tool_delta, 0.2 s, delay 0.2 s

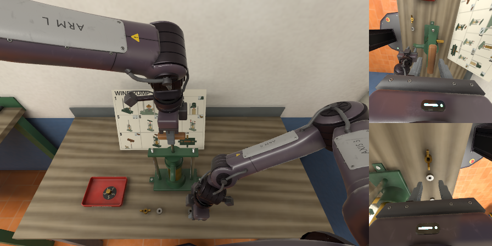R 26 729 184, -26 97 0, 0 0 -100, 42. L -38 424 312, 0 100 0, 0 0 100, 42. Base. Head -10 50. Camera 777, 0 77 64, 100 0 0

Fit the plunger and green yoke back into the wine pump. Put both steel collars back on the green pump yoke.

R500500500 L522436473500494500500 B500500500
